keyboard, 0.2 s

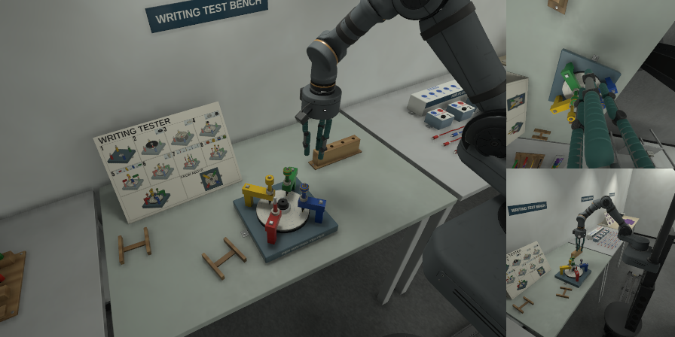R 149 576 719, -2 100 -1, 100 2 2, 34. Base. Camera 786, -4 66 75, 100 7 0

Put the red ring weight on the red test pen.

> d17 f9 w43 e11 j1
